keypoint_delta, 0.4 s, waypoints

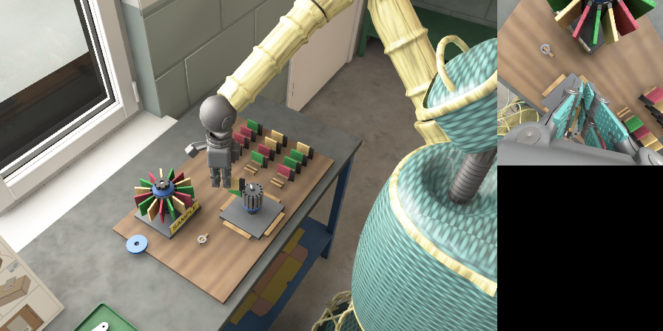R -72 896 792, -1 100 0, 7 0 100, 6. Camera 1046, 0 73 69, 100 0 0

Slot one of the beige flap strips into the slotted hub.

R500511499500500506499500495
